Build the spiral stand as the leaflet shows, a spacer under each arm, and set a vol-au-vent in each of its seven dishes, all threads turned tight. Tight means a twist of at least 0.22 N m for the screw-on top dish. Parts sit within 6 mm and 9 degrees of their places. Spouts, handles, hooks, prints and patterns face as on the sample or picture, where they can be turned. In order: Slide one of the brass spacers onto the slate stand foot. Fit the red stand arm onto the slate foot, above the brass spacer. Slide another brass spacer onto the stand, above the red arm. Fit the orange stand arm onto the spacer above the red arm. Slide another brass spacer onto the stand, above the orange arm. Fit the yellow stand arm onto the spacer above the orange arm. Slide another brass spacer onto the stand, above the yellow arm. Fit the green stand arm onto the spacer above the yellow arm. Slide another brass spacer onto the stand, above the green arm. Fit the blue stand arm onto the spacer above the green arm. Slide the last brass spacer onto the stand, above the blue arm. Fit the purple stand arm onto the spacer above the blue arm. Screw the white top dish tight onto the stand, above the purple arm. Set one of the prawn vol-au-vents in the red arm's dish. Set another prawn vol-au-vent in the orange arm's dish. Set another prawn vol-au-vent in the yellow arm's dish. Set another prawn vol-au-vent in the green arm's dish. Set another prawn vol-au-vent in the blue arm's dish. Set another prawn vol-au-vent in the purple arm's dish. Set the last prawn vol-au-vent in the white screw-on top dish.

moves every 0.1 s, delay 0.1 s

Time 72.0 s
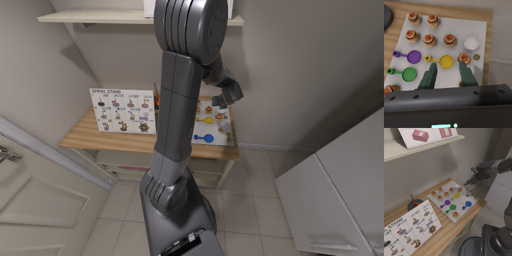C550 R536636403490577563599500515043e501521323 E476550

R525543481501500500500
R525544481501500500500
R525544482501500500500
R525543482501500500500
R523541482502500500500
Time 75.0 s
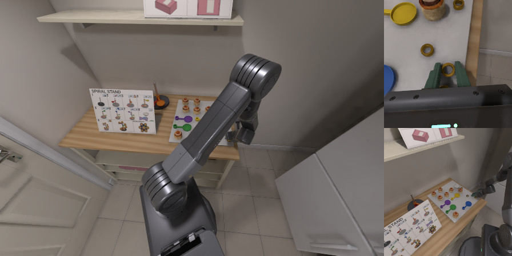C550 R558682388489574566599500515026e538549335 E476550

R495474502500499500500
R485470508500496499500
R473473518500493499500
R460477526500491500500
R451480531500489500500
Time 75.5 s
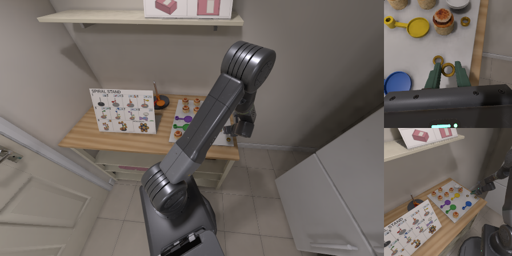C550 R550670394485575565597500523026e525538335 E476550

R447480534500488500500
R447480534500488501500
R448481534501488501500
R448481533501488500500
R448480533500488500500
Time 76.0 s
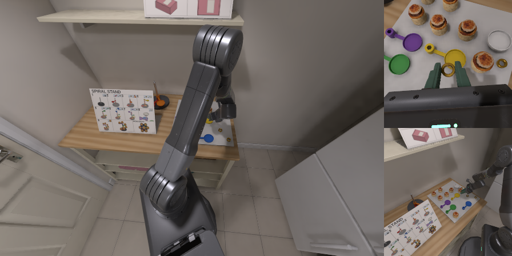C550 R521659413471574560590500544026e506533342 E476550

R448480533500488500500
R448481532501488500500
R448481532501488500500
R448480533500488500500
R448480533500489501500
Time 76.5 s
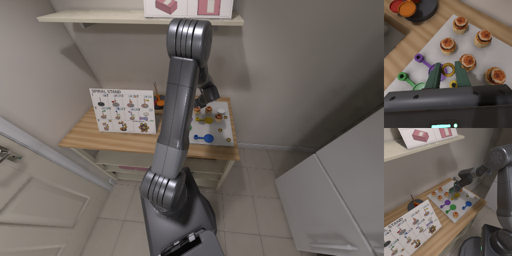C550 R493649431458575552577500563026e490532348 E476550

R449481532501489501500
R449481532501488500500
R449480532500488500500
R449480532500489500500
R449481531501489500500
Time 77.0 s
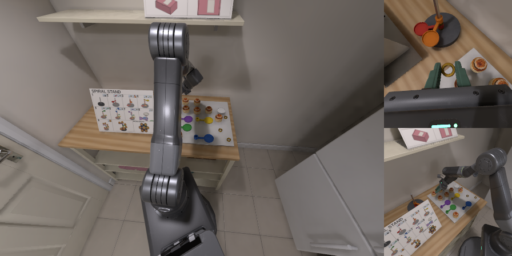C550 R462638452447575539560500580026e477537355 E476550

R449480531501488501500
R449481532500488501500
R449482532501489500500
R449487531501491500500
R452492529501493501500
